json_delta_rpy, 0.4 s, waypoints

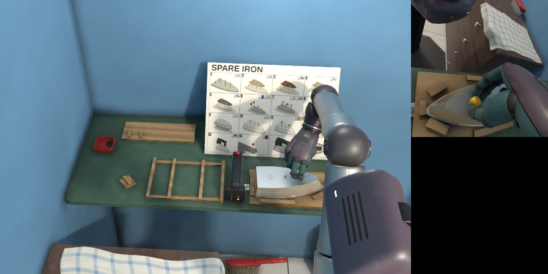R 392 -275 922, 0 0 -100, -23 97 0, 16, tips 15 30 125, 23 62 126, 6 60 126, -10 40 66, -22 39 60. Base. Camera -202 623 2014, 56 -48 -67, -66 -75 0

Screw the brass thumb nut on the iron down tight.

{"arm": {"position": {"x": -0.1, "y": -0.3, "z": -0.5}, "rotation": {"roll": 0.0, "pitch": 0.2, "yaw": -8.1}, "grip": 0.00, "thumb": {"thumb_x": 0.0, "thumb_y": 5.5, "thumb_z": -1.8}, "index": {"index_x": 0.4, "index_y": -4.8, "index_z": -1.5}, "middle": {"middle_x": 0.2, "middle_y": -4.8, "middle_z": -1.6}, "ring": {"ring_x": -0.1, "ring_y": -0.3, "ring_z": 0.3}, "little": {"little_x": 0.2, "little_y": 0.0, "little_z": 0.1}}, "base": {"forward": -0.3, "left": -0.1, "turn_left": 0.0}}
